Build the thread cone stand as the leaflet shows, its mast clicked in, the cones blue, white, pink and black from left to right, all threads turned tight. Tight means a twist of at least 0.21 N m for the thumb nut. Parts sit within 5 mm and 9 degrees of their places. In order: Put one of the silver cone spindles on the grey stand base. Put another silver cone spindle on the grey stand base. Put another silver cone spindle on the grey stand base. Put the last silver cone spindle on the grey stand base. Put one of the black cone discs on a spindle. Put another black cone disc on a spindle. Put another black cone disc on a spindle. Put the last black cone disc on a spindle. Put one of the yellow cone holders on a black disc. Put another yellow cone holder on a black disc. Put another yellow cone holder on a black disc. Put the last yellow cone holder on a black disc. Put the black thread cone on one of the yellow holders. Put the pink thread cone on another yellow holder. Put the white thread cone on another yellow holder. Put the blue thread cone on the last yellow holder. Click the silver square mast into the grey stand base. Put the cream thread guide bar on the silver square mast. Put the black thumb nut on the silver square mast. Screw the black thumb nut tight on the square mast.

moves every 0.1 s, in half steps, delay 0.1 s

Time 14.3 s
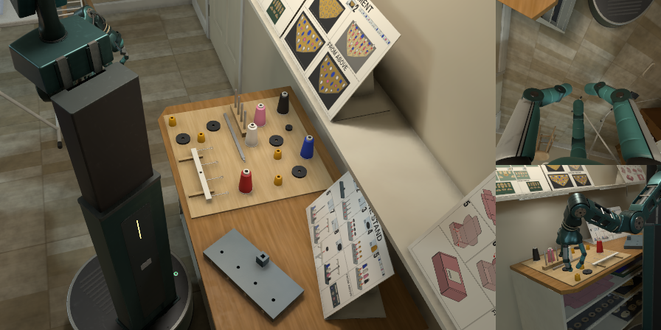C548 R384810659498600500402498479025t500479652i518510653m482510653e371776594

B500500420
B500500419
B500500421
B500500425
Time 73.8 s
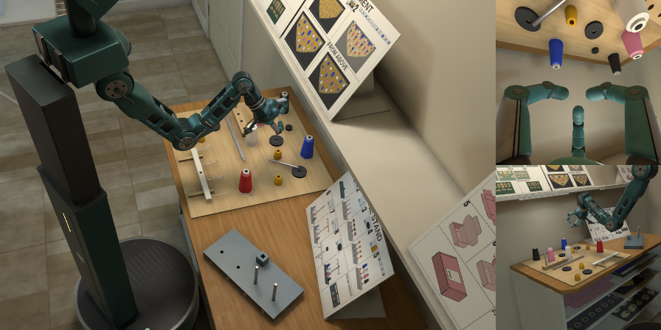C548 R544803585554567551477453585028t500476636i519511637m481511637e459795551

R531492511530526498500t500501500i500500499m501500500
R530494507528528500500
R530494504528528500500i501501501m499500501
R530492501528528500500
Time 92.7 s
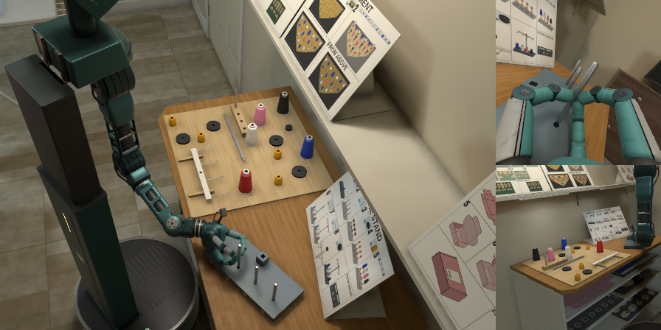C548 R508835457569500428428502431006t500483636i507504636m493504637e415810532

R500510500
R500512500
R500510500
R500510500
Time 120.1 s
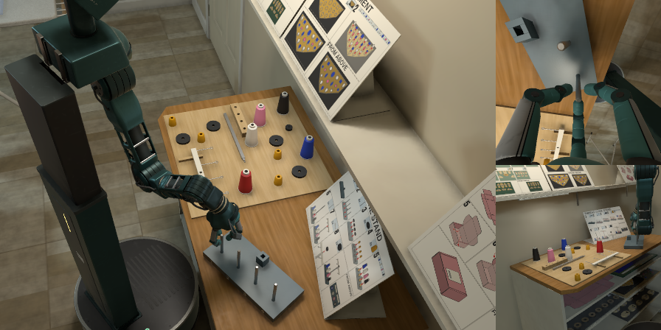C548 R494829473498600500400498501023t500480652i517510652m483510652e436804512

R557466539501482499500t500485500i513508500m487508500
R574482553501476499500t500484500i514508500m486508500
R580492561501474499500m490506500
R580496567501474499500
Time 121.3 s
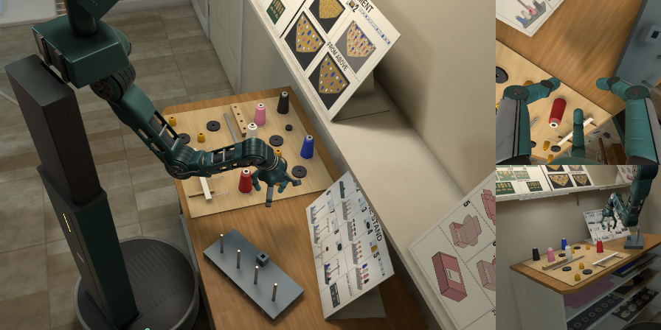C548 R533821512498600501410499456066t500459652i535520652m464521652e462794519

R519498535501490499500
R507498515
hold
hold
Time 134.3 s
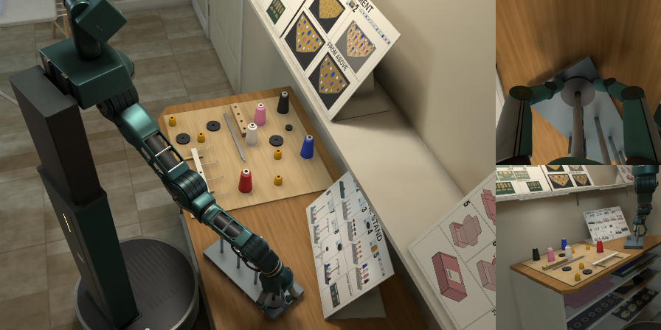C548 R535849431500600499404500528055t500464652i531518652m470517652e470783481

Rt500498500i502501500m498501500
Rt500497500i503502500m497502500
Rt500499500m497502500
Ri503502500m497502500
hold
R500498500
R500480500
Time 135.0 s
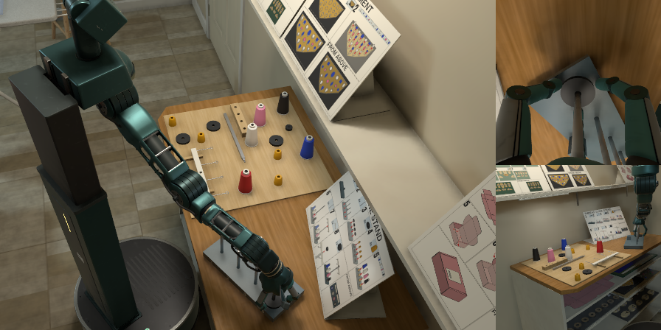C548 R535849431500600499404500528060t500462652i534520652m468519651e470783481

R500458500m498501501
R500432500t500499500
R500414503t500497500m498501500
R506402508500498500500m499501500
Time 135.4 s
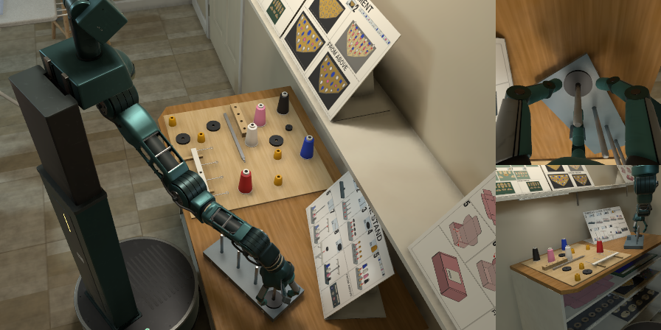C548 R535836431500600499404500528063t500461652i535520652m466520652e469784482

R512406522501494499500
R525428552500490497500
R538452579500484497500
R542470597500480497500
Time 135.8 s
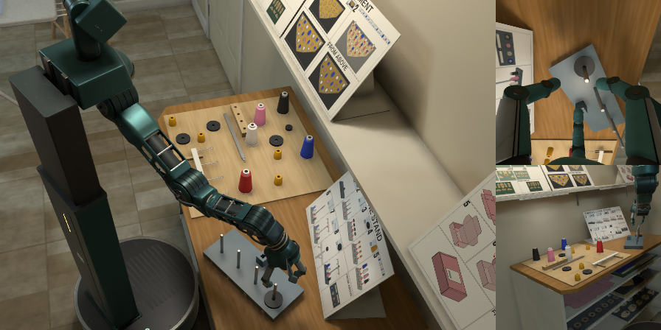C548 R538822439502600499403502523065t500459652i535520652m465520652e471783483

R539478603500478494500
R534482606500478494500
R528480606501480496500
R521480607501480496500
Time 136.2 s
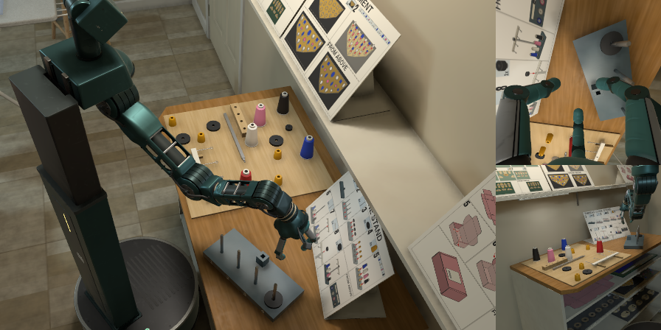C548 R547816463506600499400506506065t500459652i535520652m465520652e475789495

R514482609501478496500
R507482610499478496500
R501482610499478496500
R494484612501478496500
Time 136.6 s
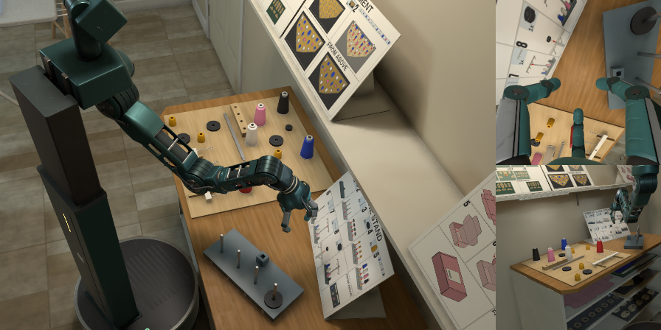C548 R549812486510599499401510490065t500459652i535520652m465520652e476795506

R489482609501476496500
R483484609500476497500
R483488609500478497500
R497500609501478499500
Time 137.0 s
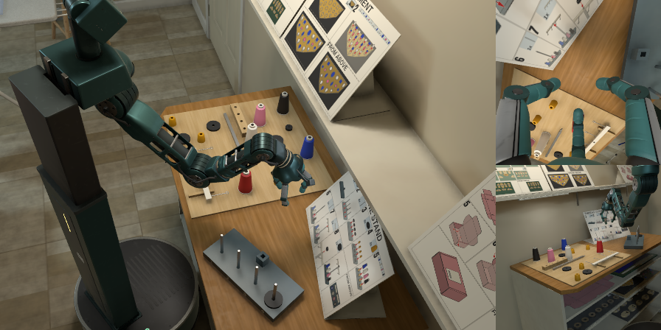C548 R546809509513599500404513474065t500459652i535520652m465520652e475800516

R514512606501480501500
R527520604501480504500
R532526601501482504500
R531530603501482504500
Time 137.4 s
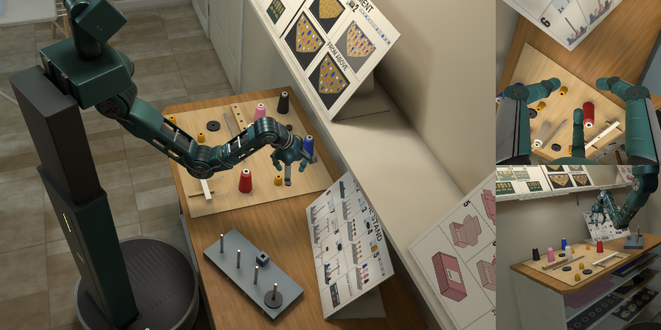C548 R549812528511599502408511462065t500459652i535520652m465520652e477800524

R525530606501482504500
R518530607501482504500
R513532607500482503500
R507532605500482503500
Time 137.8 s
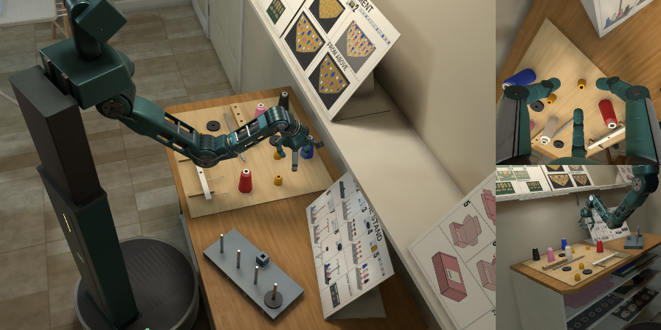C548 R554819550507600504413508450065t500459652i535520652m465520652e479798534

R501532605500482503500
R496532608500482503500
R490534608499484501500
R484534605497484503500
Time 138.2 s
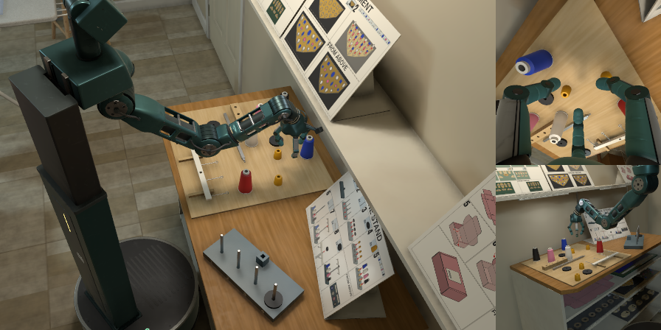C548 R554826572504600504420505440065t500459652i535520652m465520652e479796545

R480534603497482503500
R474534604497482503500
R469536601497482503500
R467538594499482501500
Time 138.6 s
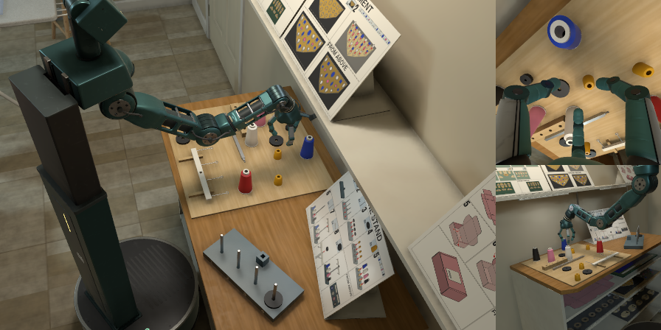C548 R549833594501600501429502430065t500459652i535520652m465520652e478794556

R468540581499484501500
R478546551
R492544520
R499530501
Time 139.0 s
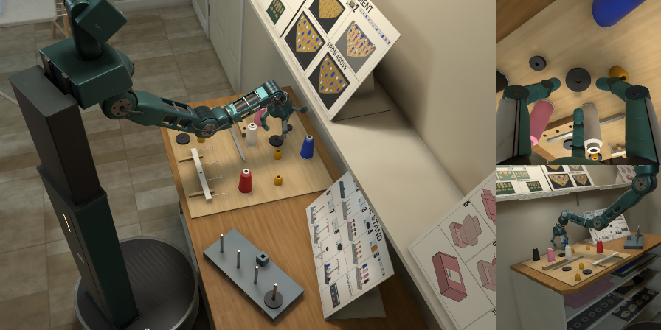C548 R544842608500600500435500424065t500459652i535520652m465520652e475793564

hold
hold
hold
hold
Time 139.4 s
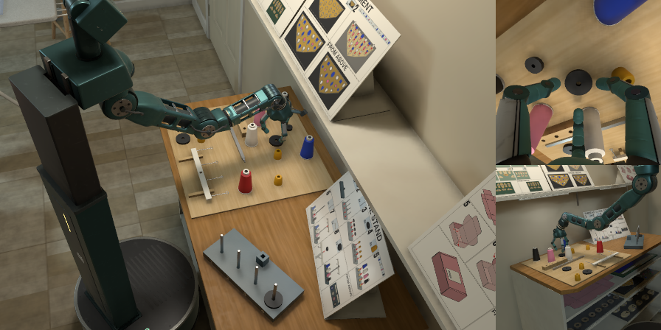C548 R544844608500600500435500424065t500459652i535520652m465520652e475794564

R500512500
R500524500
R500536500
R500540500
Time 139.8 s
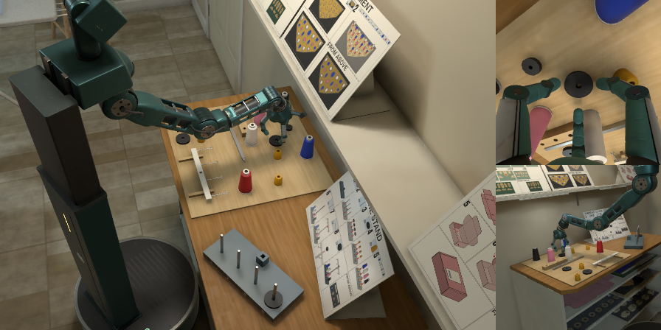C548 R544848608500600501435500424065t500459652i535520652m465520652e474794564

R500536500
R499528499
R500516500
hold
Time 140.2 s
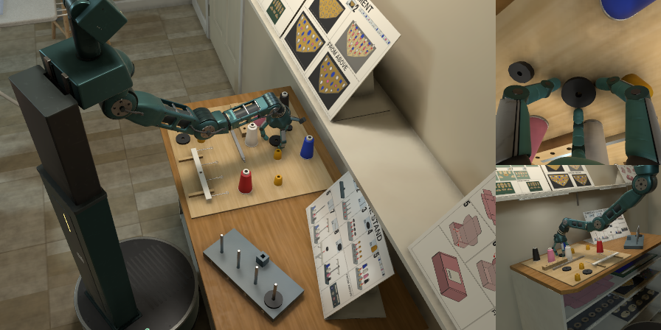C548 R544854608500600501435500424065t500459652i535520652m465520652e474794563

Rt500504501i496498501m504497501
Rt500510501i491495501m509495501
Rt500502500i497498500m504498500
R500508500500498500500t500505498i490494497m511494497
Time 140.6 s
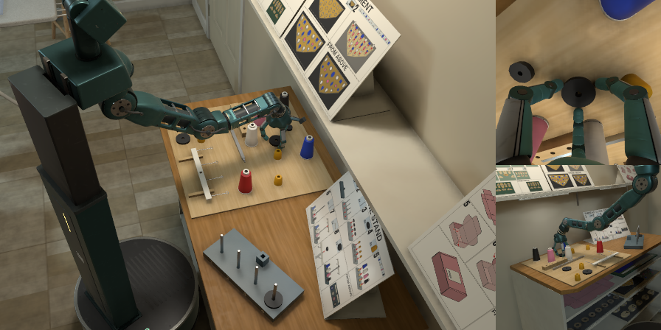C548 R544854608500600500435500424058t500466653i533519653m466520653e474794564

R500508500t500509497i486492495m516491495
Ri488493497
hold
hold
R501496499
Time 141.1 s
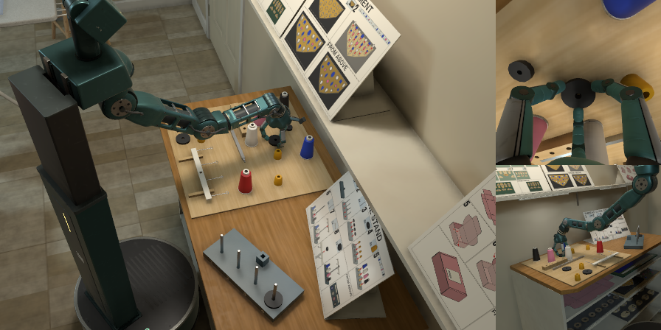C548 R544854608500600501435500424050t500468652i528516651m469518652e474794563

R501482499
R501458501
R500434500
R499420501
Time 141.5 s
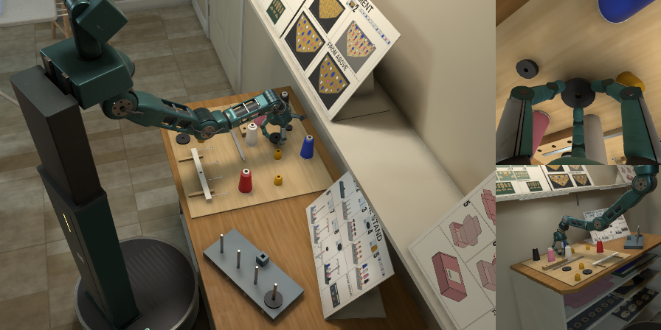C548 R544849608500600501435500424050t500468652i528516652m470517652e474795563

R500418500
R500428500
R500444500
R500466500
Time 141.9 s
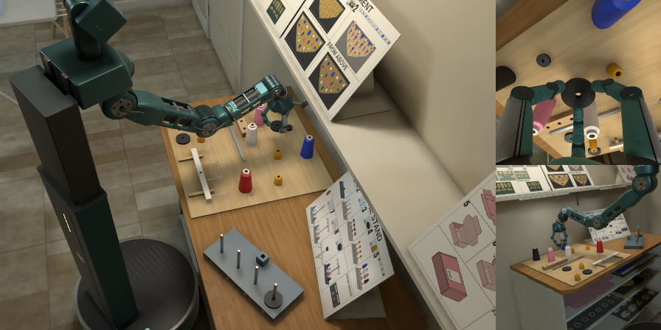C548 R544832608500600501435501424050t500468652i528516652m470517652e476792564

R500484500
hold
hold
hold
R504500479500504500500
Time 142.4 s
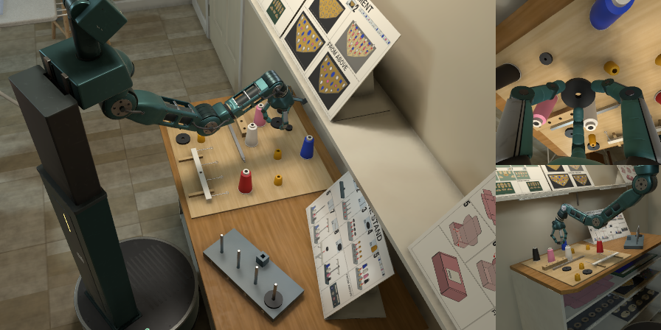C548 R544830608500600500435500424050t500468652i528516652m470517652e477791565

R509502456500508500500
R515504425500514500500
R517504405500518500500
R516504389499520501500
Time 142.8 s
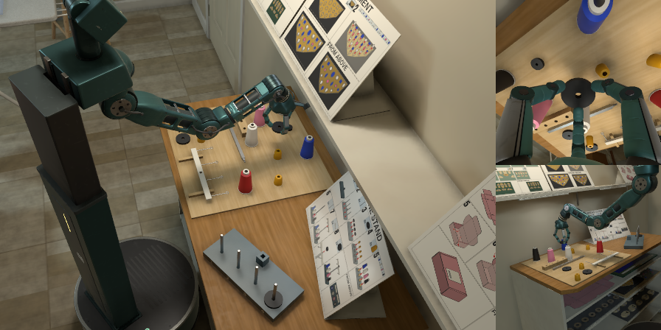C548 R546830597500600501430501429050t500468652i528516652m470517652e476795558

R513504387499520501500
R507504384500520500500
R499504384500520500500
R493502384499520501500
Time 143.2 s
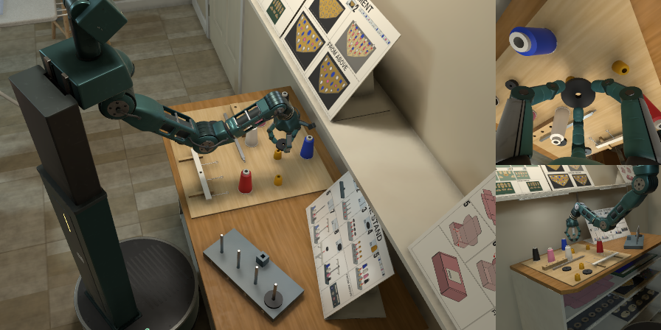C548 R548831573500600501420501439050t500468652i528516652m470517652e475801546

R487502384499522501500
R480504386497522500500
R473504387497522500500
R468502393499520501500
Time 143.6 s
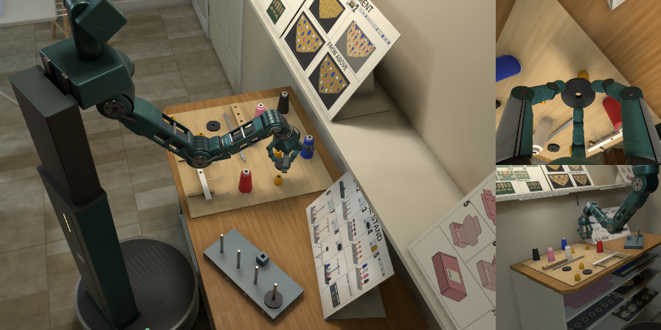C548 R545832549500600500412500453050t500468652i528516652m470517652e471806535

R466500400499520501500
R471502421499516501500
R478502445499512501500
R488500472i490494496
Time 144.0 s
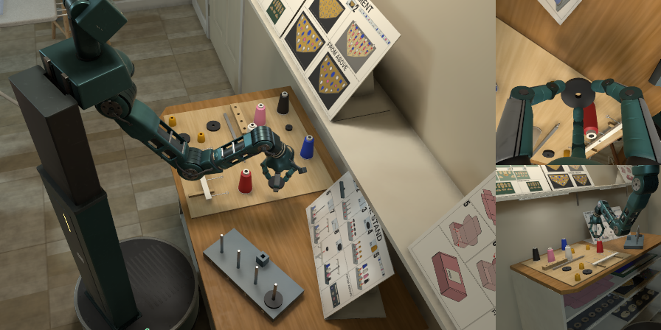C548 R539832532500600500407500463050t500468652i528516652m470517652e467809529

R496500490
hold
hold
R500494500
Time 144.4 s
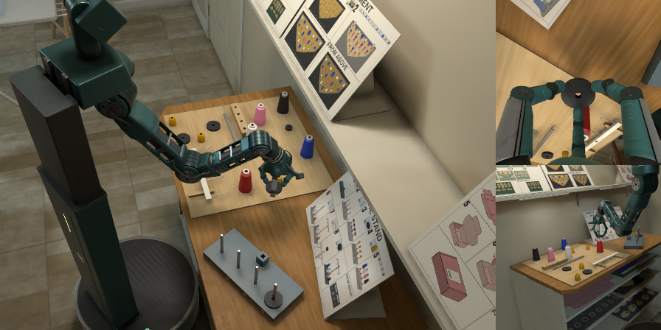C548 R538832528499600500406499466050t500467652i528516652m470517652e466810527

R500482500e499484501
R500466500e497466500
R501452501e499454501
R500446500e503454500
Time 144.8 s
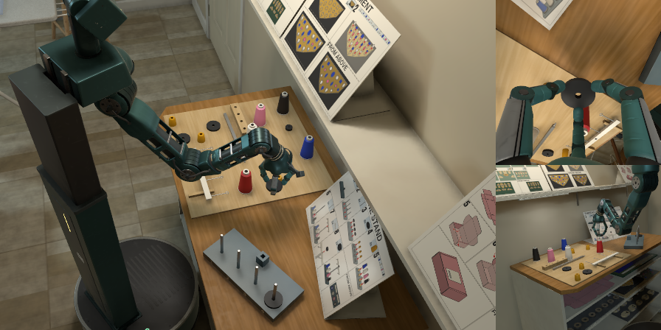C548 R538827528499600500406499466050t500467652i528516652m470517652e466804527

R500448500e503456500
R500454500e500458500
R500462500e496460501
R500476500e493468502
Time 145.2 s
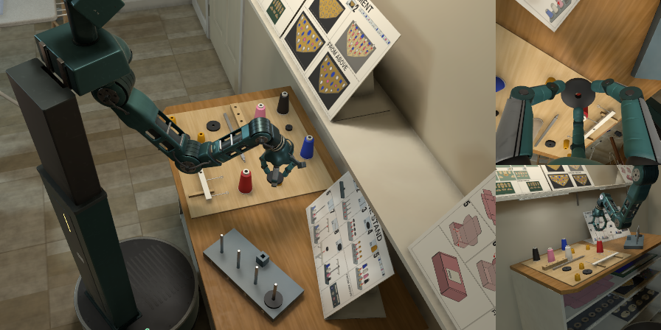C548 R538817528499600500406499466050t500467652i528516652m470517652e467794527

hold
hold
hold
hold
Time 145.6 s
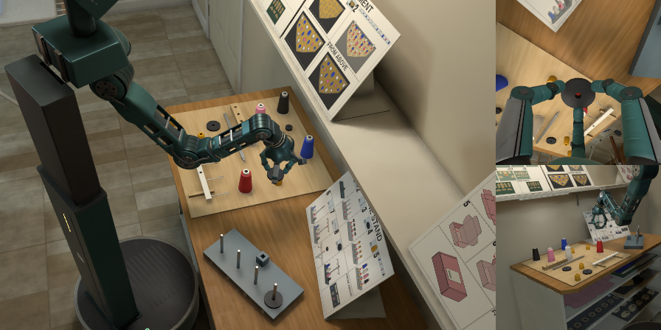C548 R538815528499600500406499466050t500467652i528516652m470517652e466792527

hold
R501498482501506499500
R504498456500510497500
R505500426500516500500
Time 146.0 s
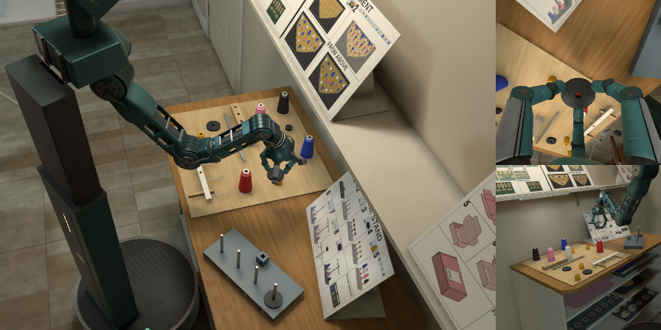C548 R538815527500600500406500467050t500467652i528516652m470517652e466793527

R506500405500520500500
R504500392500524500500
R500500388499524499500
R492500388497524500500
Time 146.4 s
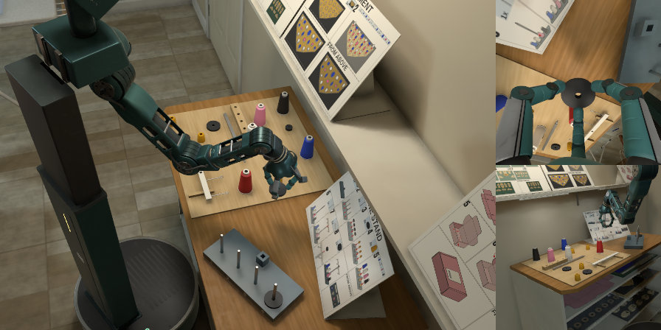C548 R539815506500600500402500483050t500467652i528516652m470517652e467790517

R487498387499524499500
R482498390499524499500
R476500390500524500500
R470500390499524501500
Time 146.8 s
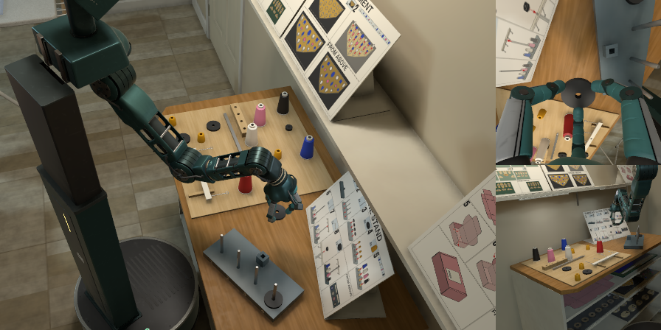C548 R536815482500600500400500500050t500467652i528516652m470517652e466788506

R466500392497522500500
R461500394499522499500
R458500397499522499500
R455504400499522499500
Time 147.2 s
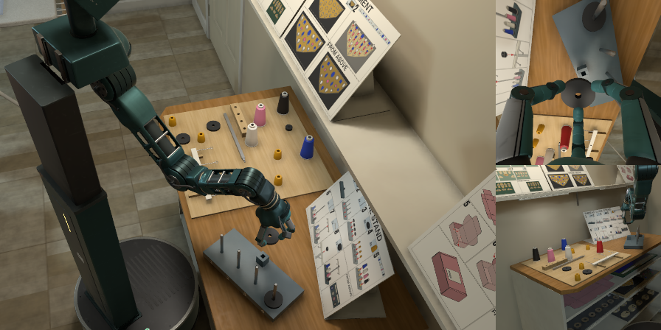C548 R529815460500600500401500516050t500467652i528516652m470517652e462786497

R457512413499520501500
R472526445499514501500
R488536478
R497528497
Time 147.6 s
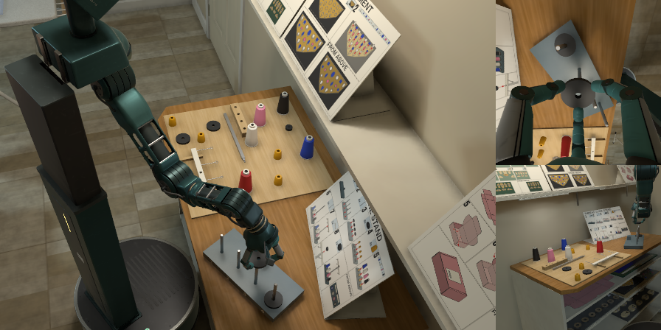C548 R521819445500600499404500528050t500467652i528516652m470517652e459785492

hold
Ri491493497m511493497
hold
R500502500
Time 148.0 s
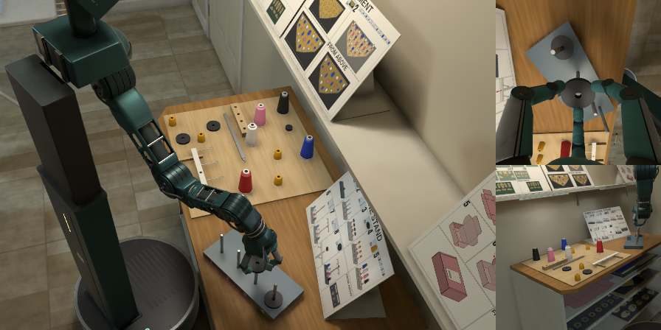C548 R521821445500600499404500528050t500468652i528516652m470517652e459786492

R500512503501500499500
R500522503
R499524501503500500500
R500522500
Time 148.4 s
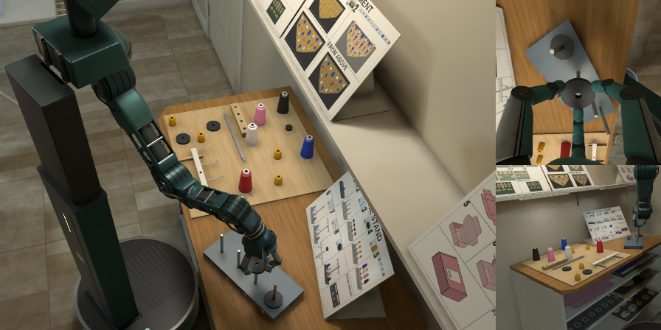C548 R521824445500600499404501528050t500468652i528516652m470517652e458787493

R500530500500500500500
R500544500
R500560500
R500570500i490493496m511492496
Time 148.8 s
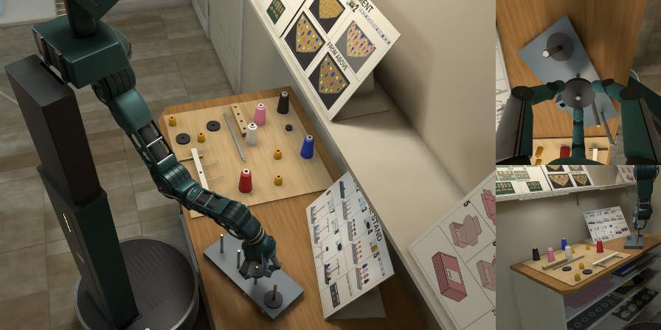C548 R521830445500600500404500528050t500468652i528516652m470517652e457788493

R499570501i490493496m511492496
R500562500i491493496m511492496
R500548500
R500532500
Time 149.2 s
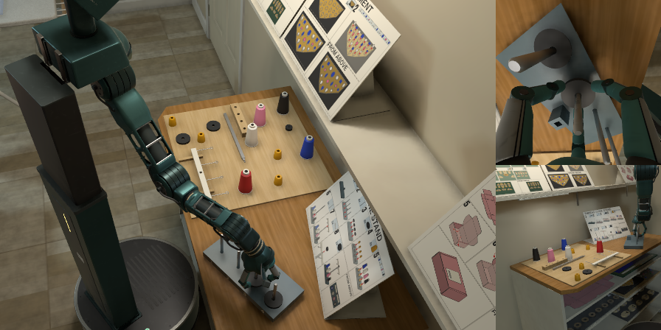C548 R521846445500600500404500528050t500468652i527516651m470517652e456789494

R499516501i491493497m511492497
hold
R500500500
Ri490493496m511492496
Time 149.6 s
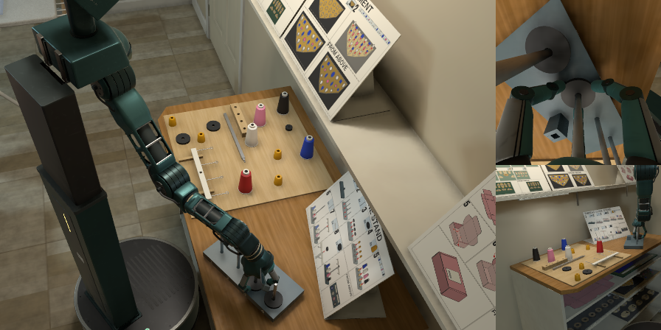C548 R521849445500600500404500528050t500468652i528516652m470517652e456789495

Ri490493496m511492496
Rt500505499i493495498m508494498
Rt500502499i498498499m503498499
Rt500499500i501500500m499500500
Rt500499500i501501500m499501500
Rt500498500i501501500m498501500
Rt500498500i502501500m498501500
Rt500496500i503502500m496502500
Rm496502500
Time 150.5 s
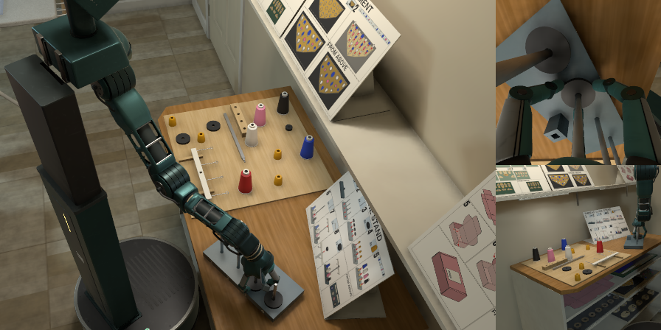C548 R521849445500600500404500528055t500465652i530517652m468519652e456789494

Rm496502500
Rm497502500
R500498500
R500480500
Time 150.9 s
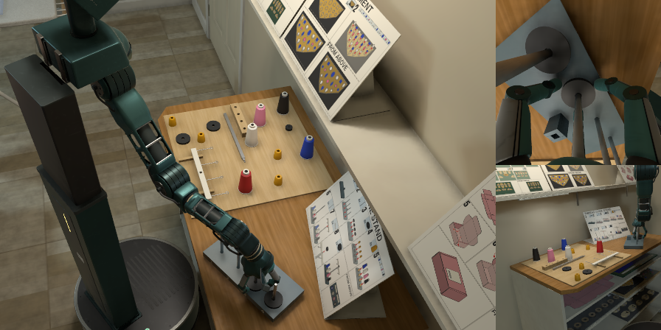C548 R521849445500600500404500528062t500462652i532519652m464521652e456789494

R500456500i501501500m500500501
R500428500t500499500i502501500m501499500
R500408503t500498500i503502500
R502400513500498500500
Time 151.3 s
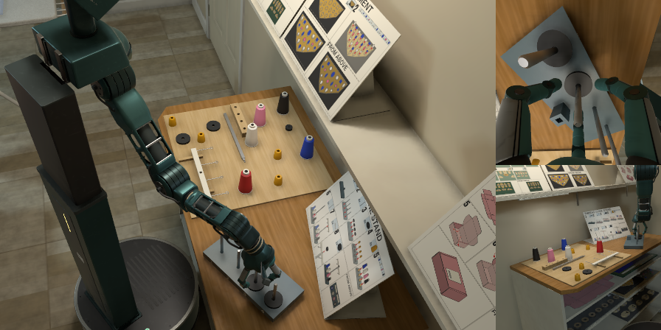C548 R521838445500600500404500528063t500461652i534519652m464521652e456789494

R505406530500494500500t500498500
R509428562501488501500
R511454592501482501500
R507470610501478501500
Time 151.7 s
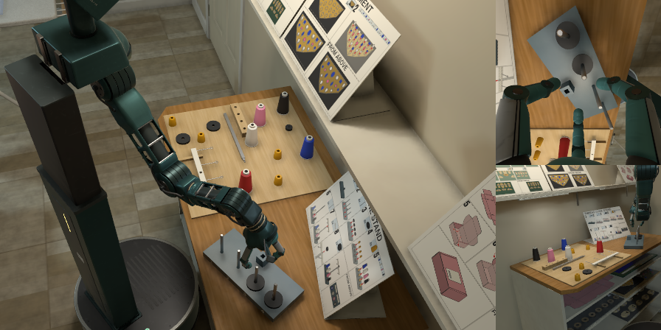C548 R523821454501600500403501522066t500459652i536521652m464521652e458788496

R501476616501478501500
R493478616503478500500
R484480613501478501500
R475478612501476501500
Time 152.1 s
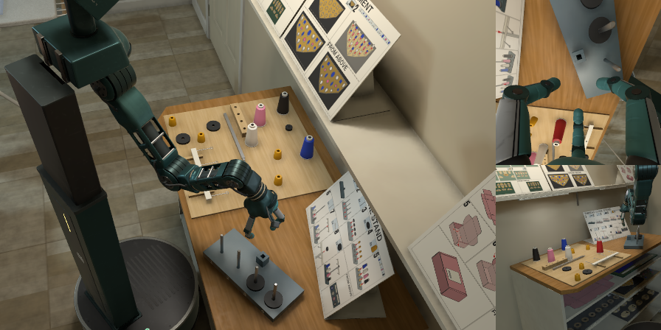C548 R522815480501600500400501505066t500459652i536521652m464521652e456795508

R469480612501476501500
R466484612501476501500
R469492612501476501500
R482504613501474501500
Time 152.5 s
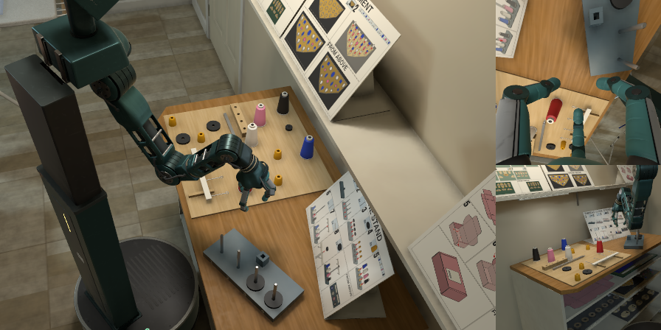C548 R516812500501600499401501490066t500459652i536521652m464521652e454799516

R494516615501472501500
R500524615501472501500
R500526615501472501500
R493524613503470500500
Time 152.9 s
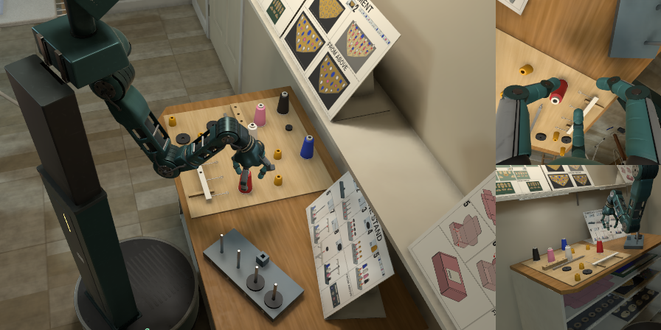C548 R514815524500600499404500471066t500459652i536521652m464521652e450802526

R484524613503470500500
R476524611503470500500
R469524609503470500500
R463524607501470501500
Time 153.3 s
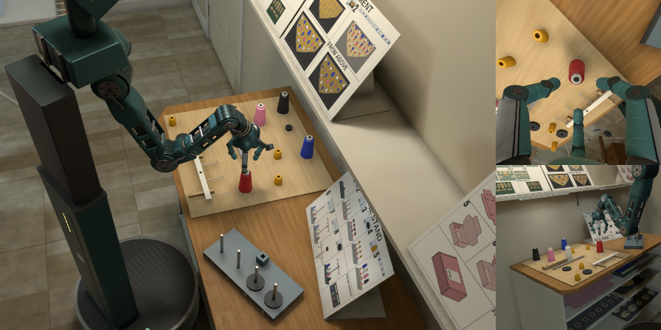C548 R510820547500600500413500451066t500459652i536521652m464521652e445804534

R456524605501470501500
R449524601501470499500
R442524597501470499500
R435524593501468501500
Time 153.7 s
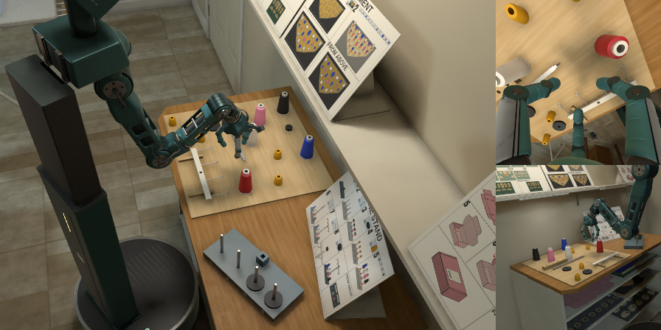C548 R499826571500600500428500431066t500459652i536521652m464521652e436807540

R429524590501468501500
R423524584501468501500
R420522579503468500500
R413522572503468500500
